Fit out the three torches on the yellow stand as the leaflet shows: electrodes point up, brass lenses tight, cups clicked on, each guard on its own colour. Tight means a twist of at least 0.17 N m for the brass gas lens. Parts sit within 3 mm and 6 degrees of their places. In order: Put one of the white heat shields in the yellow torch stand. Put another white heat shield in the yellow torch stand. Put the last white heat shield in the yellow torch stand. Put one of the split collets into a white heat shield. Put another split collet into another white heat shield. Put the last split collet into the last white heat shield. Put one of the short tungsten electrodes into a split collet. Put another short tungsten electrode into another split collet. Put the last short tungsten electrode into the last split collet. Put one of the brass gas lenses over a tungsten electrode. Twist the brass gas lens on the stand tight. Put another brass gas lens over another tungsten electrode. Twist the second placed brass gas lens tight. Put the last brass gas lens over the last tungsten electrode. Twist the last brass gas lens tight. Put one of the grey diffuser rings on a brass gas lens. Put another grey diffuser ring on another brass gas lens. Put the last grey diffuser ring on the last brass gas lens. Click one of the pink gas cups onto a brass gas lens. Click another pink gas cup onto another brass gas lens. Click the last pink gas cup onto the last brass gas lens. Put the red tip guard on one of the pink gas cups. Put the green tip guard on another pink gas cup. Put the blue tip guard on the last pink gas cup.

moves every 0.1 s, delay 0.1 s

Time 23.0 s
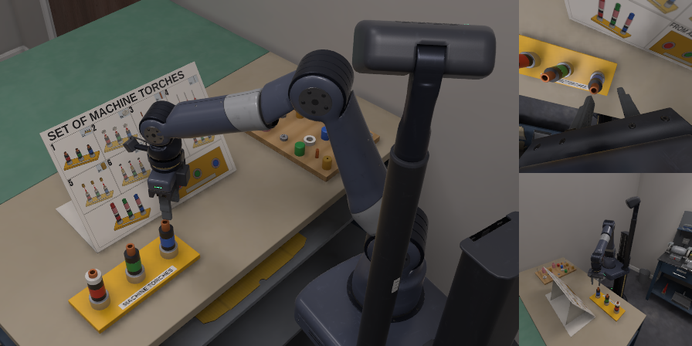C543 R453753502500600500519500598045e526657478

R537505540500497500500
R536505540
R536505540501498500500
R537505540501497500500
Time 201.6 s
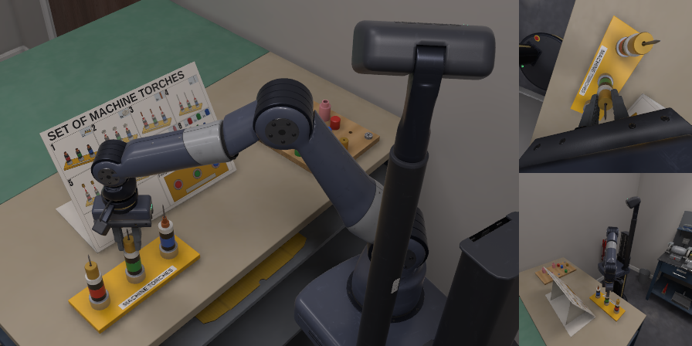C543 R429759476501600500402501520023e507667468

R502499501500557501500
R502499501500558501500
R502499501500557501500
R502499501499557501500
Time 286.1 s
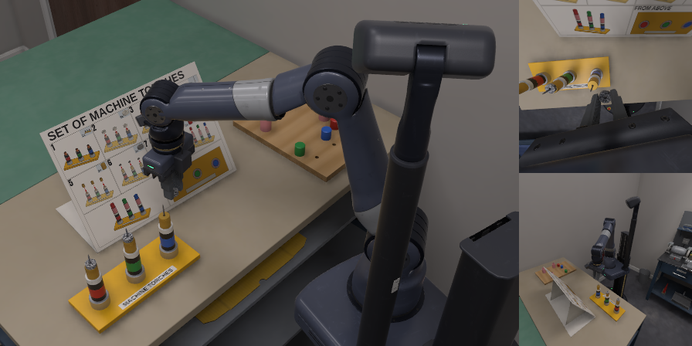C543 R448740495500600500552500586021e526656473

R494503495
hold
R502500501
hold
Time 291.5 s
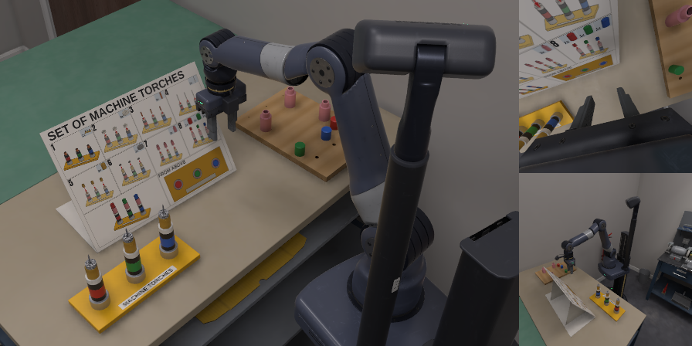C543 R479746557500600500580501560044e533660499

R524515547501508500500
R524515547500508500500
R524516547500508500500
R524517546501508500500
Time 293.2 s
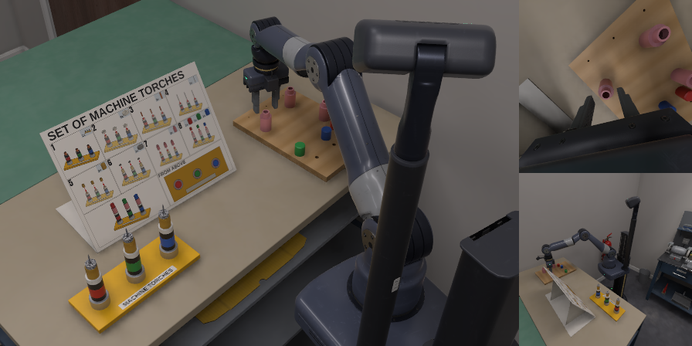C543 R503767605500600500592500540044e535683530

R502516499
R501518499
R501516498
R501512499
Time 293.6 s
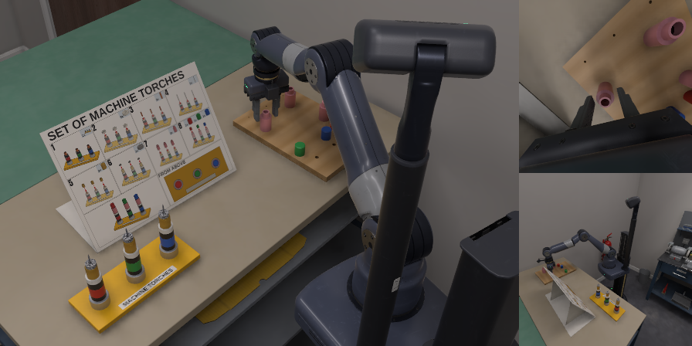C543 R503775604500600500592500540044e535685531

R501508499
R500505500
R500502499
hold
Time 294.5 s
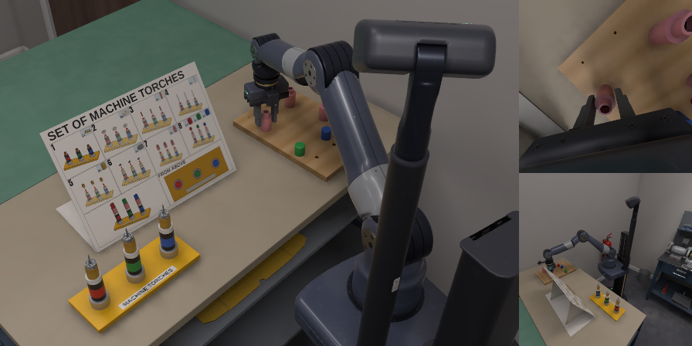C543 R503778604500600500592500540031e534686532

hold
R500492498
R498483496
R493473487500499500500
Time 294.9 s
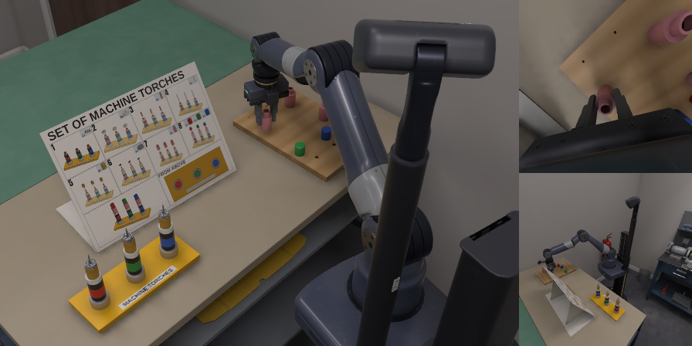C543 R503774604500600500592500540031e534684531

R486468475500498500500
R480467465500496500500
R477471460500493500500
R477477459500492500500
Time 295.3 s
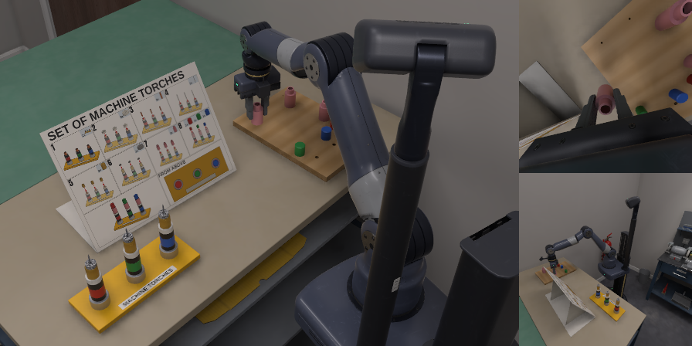C543 R494761590500600501589500546031e533673519

R476480457500492500500
R475481456499491500500
R474482455499491500500
R475484456499492500500
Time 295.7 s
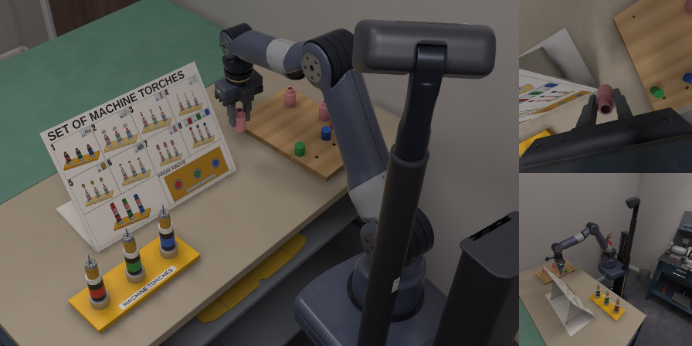C543 R483753572500600500582500557031e531666507

R474485455500492500500
R474486456500491500500
R475487455500491500500
R474488454499491500500
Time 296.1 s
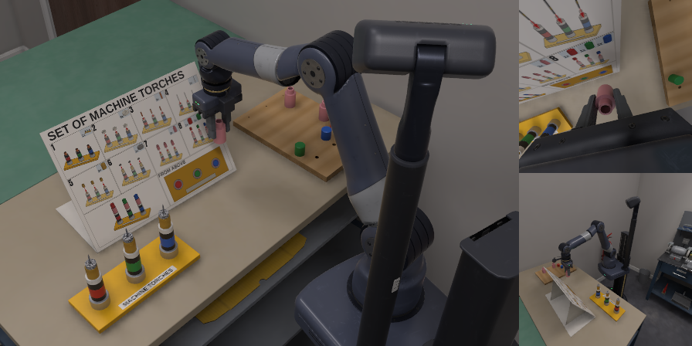C543 R471747552500600501574499567031e529661496

R474488455499491501500
R474489456499491501500
R475490455500492500500
R474490454500492500500
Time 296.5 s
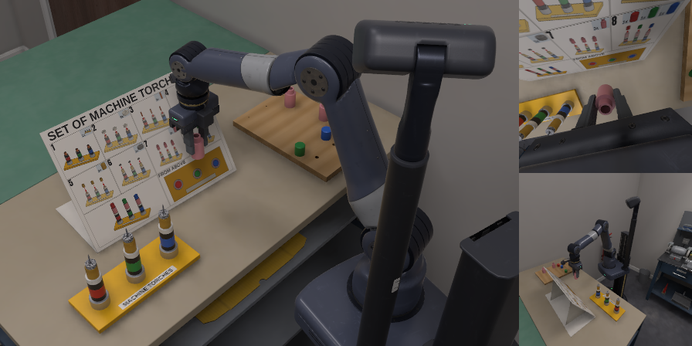C543 R459743533500600501565499576031e527659488

R474490455499491500500
R473491455499491501500
R473491455500491501500
R474491455500491500500
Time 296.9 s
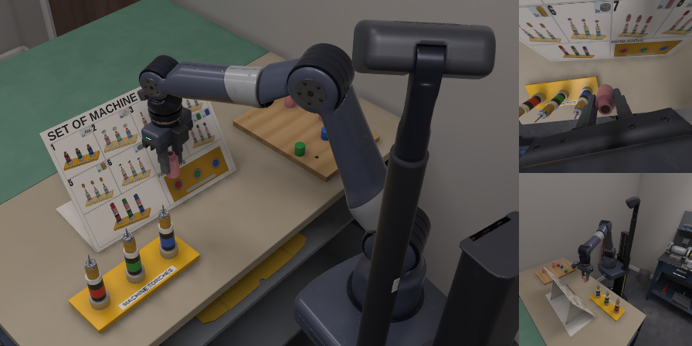C543 R446739513500600501554500584031e523659481

R474492454499491500500
R474494455499491500500
R473494454500491501500
R474494454500491501500
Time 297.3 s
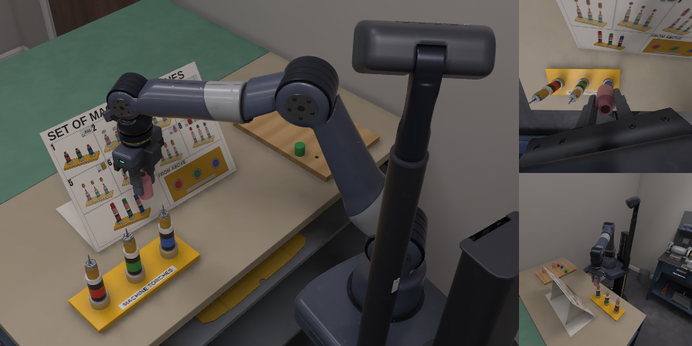C543 R434736493500600501542499591031e516662474

R475495455499492500500
R474496455499491500500
R473497455500491500500
R474499456500494501500
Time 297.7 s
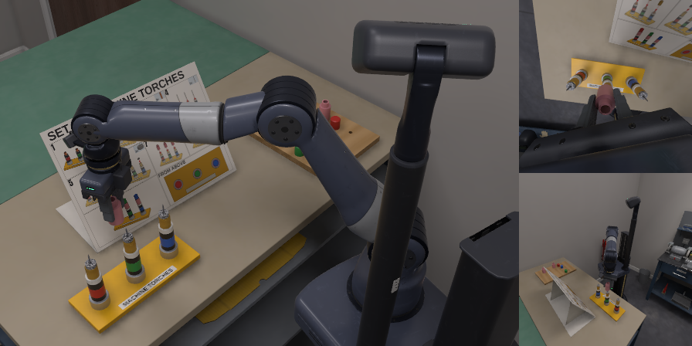C543 R420734471500600501528499596031e506668467

R475502458500497501500
R482508469
R491514483499500500500
R497516494
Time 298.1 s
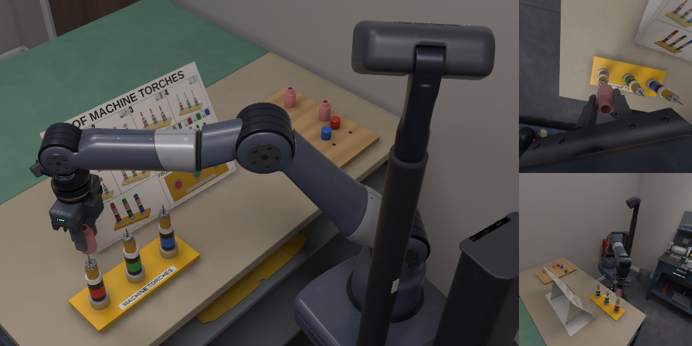C543 R413738460500600500527500596031e498675461

R500516498
R501512500
hold
R501500501
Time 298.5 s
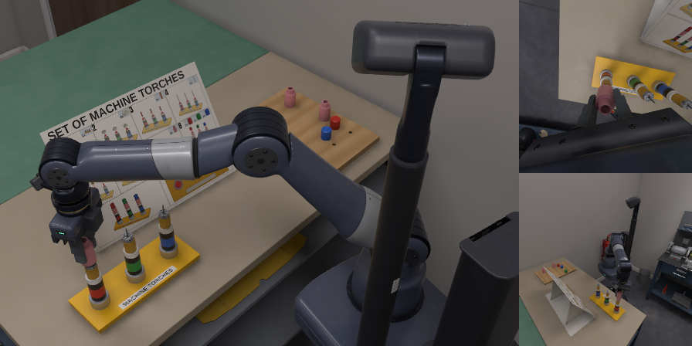C543 R413743459500600500527500596031e497676461

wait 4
R502499500
R503500500
R503502501
R502504501
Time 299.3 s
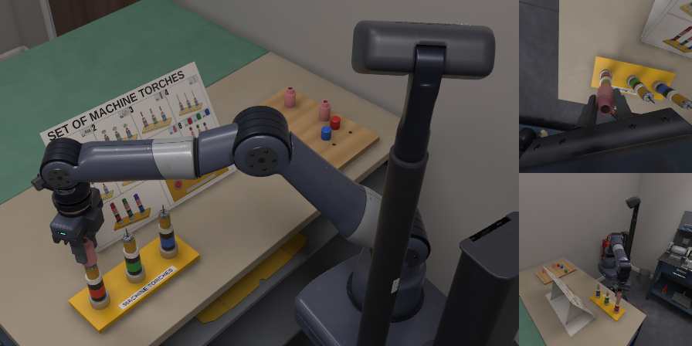C543 R413744459500600500527500596031e498676461

R501505500
R501505500
R501504500
R501504500
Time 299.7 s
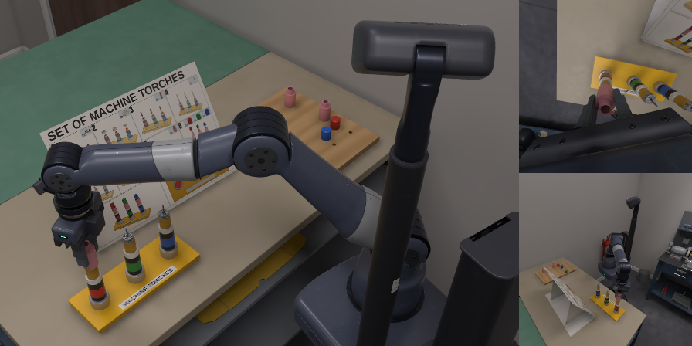C543 R413747459500600500527500596031e498676461

R502504500
R502503500
R501503500
R501504500
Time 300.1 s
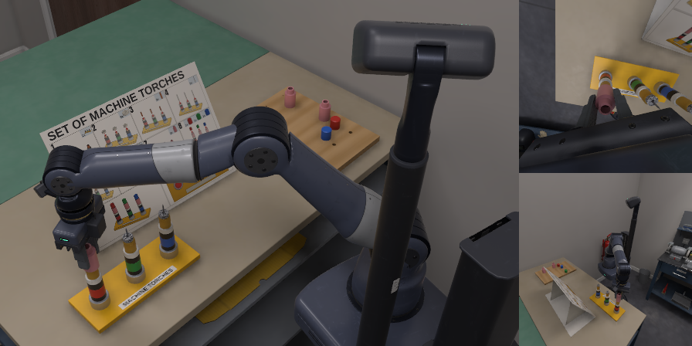C543 R413749459500600500527500596031e497676461

R501504501
R501504501
R502505500
R502505500
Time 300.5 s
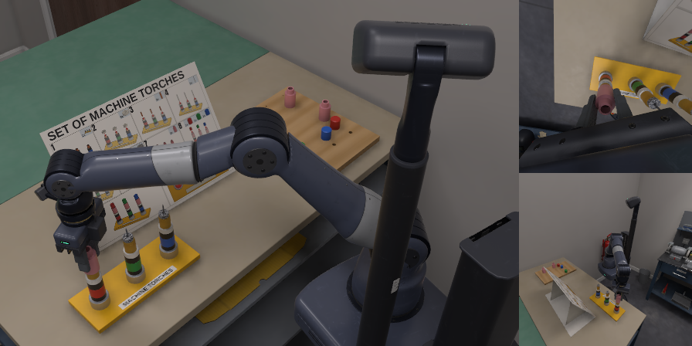C543 R413751459500600500527500596031e497677461

R502504500
R502505500
R502505500
R502505500
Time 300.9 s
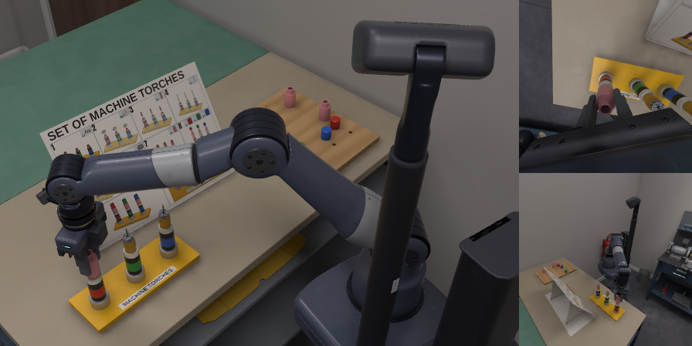C543 R413753459500600500527500596031e497677461

R502504500
R502503500
R502502500
hold
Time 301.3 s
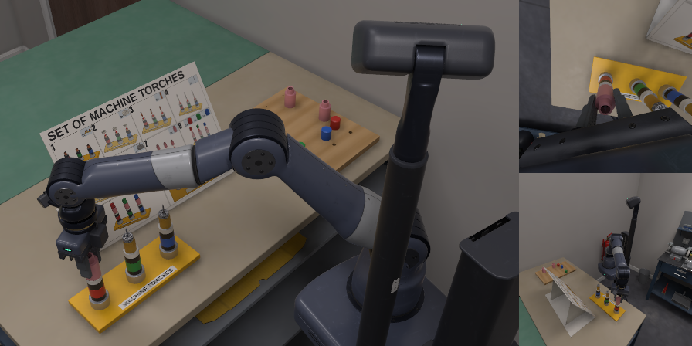C543 R413755459499600500527500596031e497677461

hold
R502501500
R502503500
R502505500
R502507500
R502509500
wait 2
R502505500
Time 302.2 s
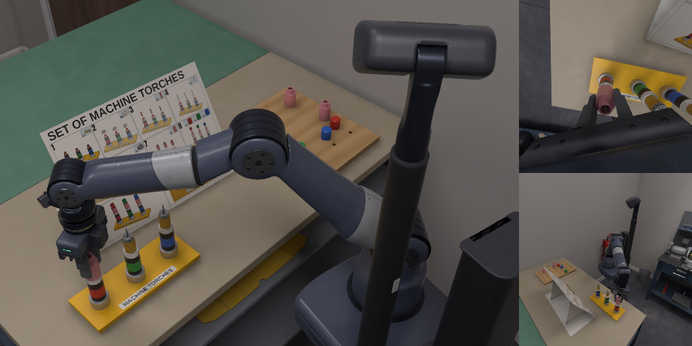C543 R413755459499600500527500596031e496677461

R502502500
R502499500
R502497500
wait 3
R502497500500500500511
hold
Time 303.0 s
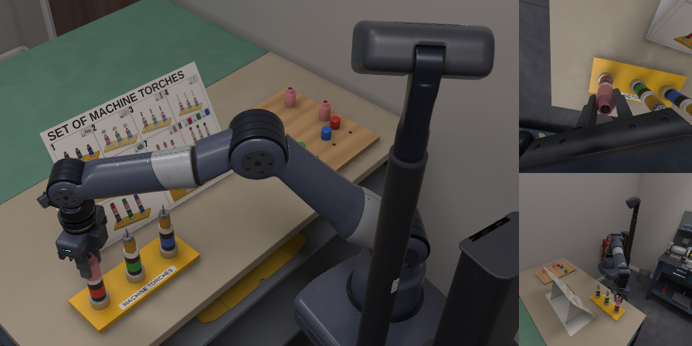C543 R413755459499600500527500596039e497677461

hold
hold
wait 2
R501496501
R501488501500500500503
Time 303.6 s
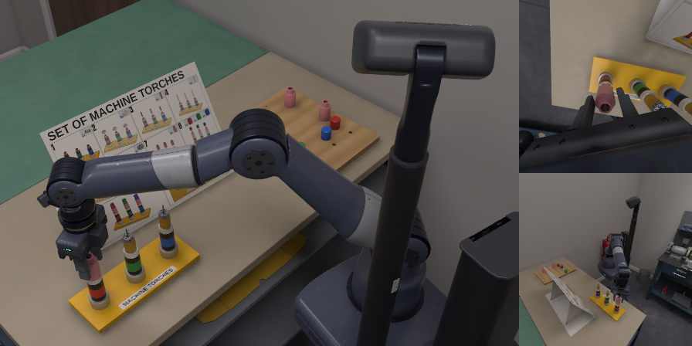C543 R413754459500600500527500596042e497677461

R503479501
R508472504
R517471510
R530477520500503500500
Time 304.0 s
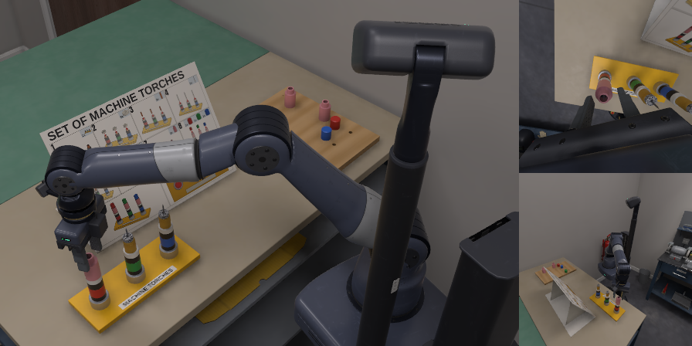C543 R415745461500600500527500596045e501672462

R540483528500506500500
R543489532500508500500
R543494533500508500500
R542497534500509499500
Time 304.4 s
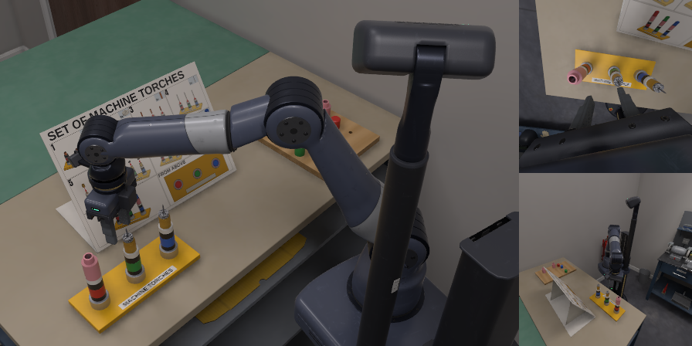C543 R432739473499600500536500593045e518660467

R541498535500509499500
R540500537500509500500
R539502538501509500500
R539503539501509499500
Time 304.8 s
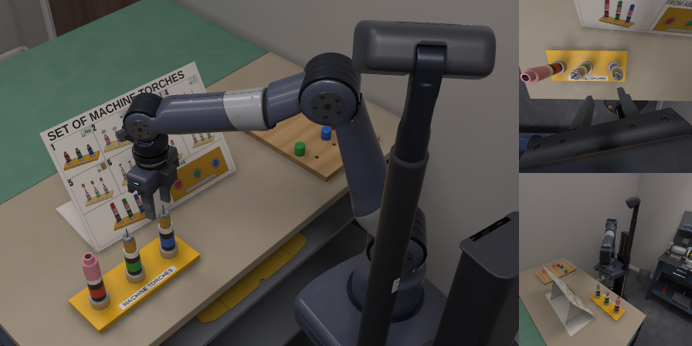C543 R450738488499600500548501588045e531654471

R537503539500509499500
R536504541500509500500
R535504542500509500500
R534505541501509500500
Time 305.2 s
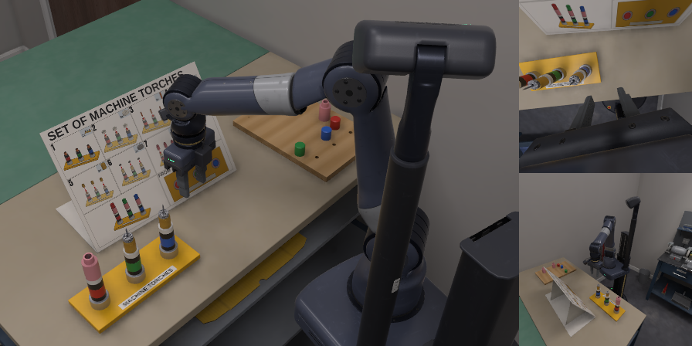C543 R467741508499600499561501579045e540651475

R534506543501509499500
R533506543500509499500
R532506544500509500500
R531506544501509500500
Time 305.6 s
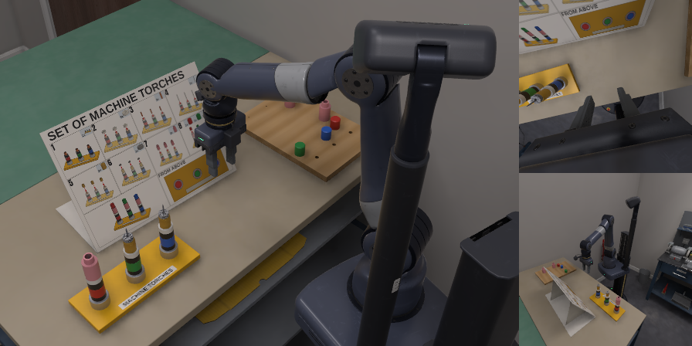C543 R480743524500600499570501571045e544651479

R530507544501509499500
R530508544501509499500
R529508544501508500500
R529508544501508500500
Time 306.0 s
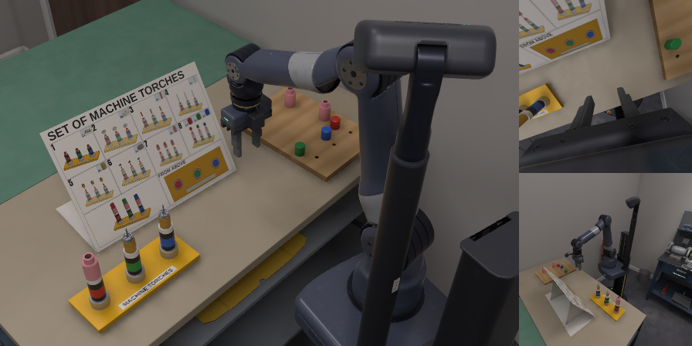C543 R494746543500600500579500561045e545652486

R529508544500509500500
R529508545500509500500
R529509545501509500500
R529509544501509499500
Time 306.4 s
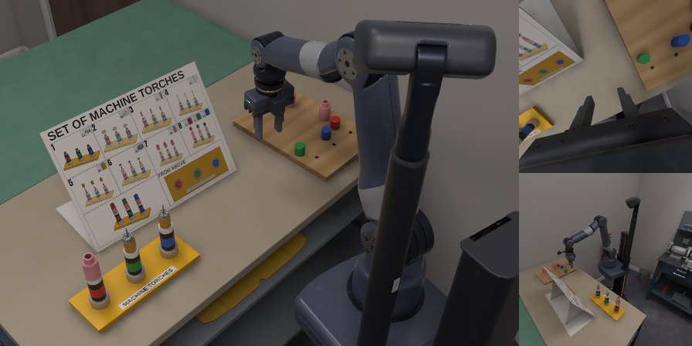C543 R507750563499600499587501550045e545656497

R529509544501509499500
R529510545501509500500
R530510544500509500500
R531511544500509500500
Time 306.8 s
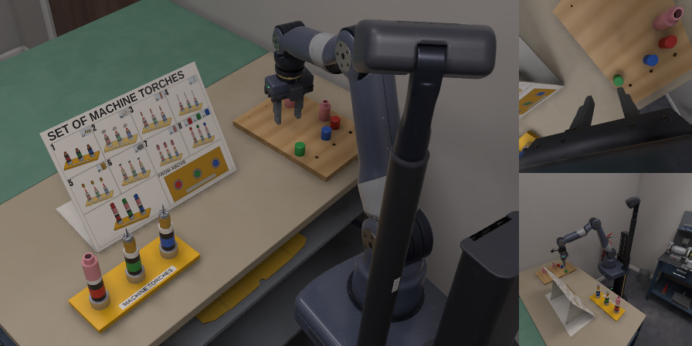C543 R521755584500600499593500536045e547662511

R530511543501509500500
R530511542501508500500
R531511542501507500500
R531512540501505500500
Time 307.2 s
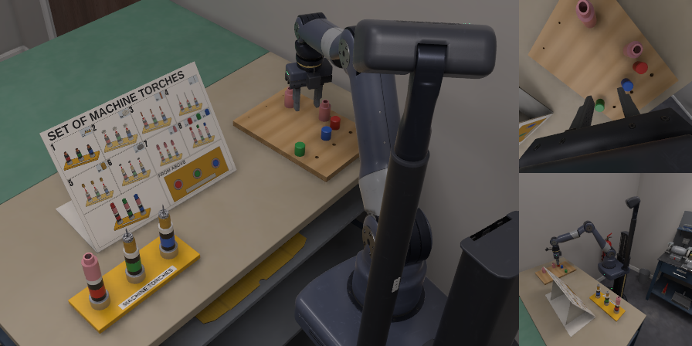C543 R533760601499600500597501525045e551672525

R528512536
R521511527
R513508516
R506504506
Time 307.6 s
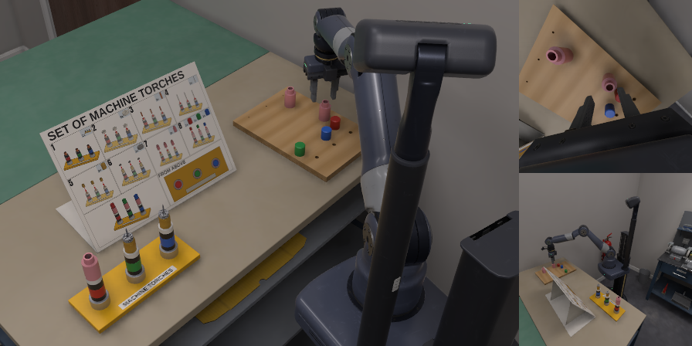C543 R544766615499600500597501522045e555682534

R502501501
hold
R500500498
hold
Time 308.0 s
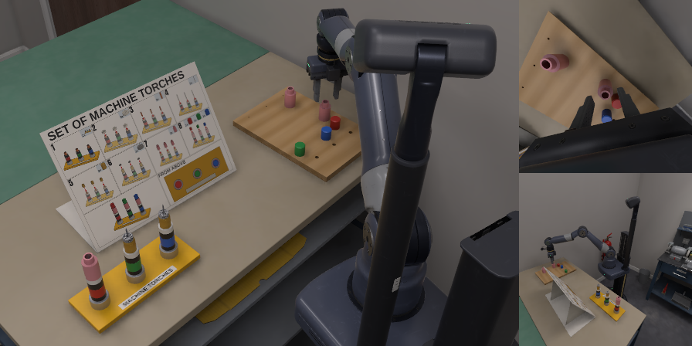C543 R545766616500600500597500522045e555682535

hold
hold
R500505498
R500513497
R500519497
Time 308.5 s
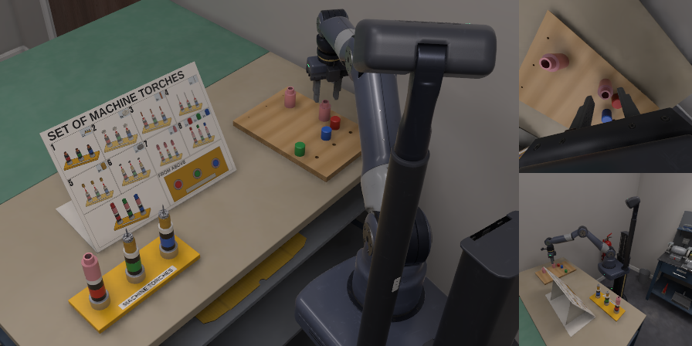C543 R545768615500600500597500522045e555683535

R500521498
R500517499
R501511499
R501506499
